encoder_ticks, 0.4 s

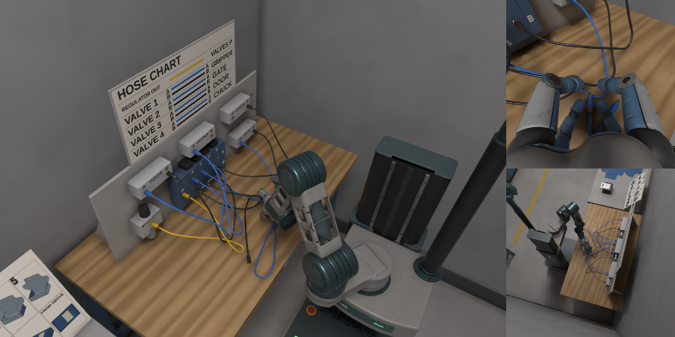R joints 29 86 28 144 26 -41 167, -77 -418 62, -61 -55 -58, -17 80 -58, 38, tips 0 -29 158, 29 0 157, 0 29 157, -28 0 157. Torso joints 577. Base. Camera 788 41 1146, -62 -39 -69, -54 84 1
2374,3021,2366,3685,2345,1580,3948,38,0,-29,158,29,0,157,0,29,157,-28,0,157,577,0,0,2048

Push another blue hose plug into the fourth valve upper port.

2368,3034,2463,3654,2359,1514,3971,38,0,-29,158,29,0,157,0,28,157,-28,0,157,577,0,0,2048
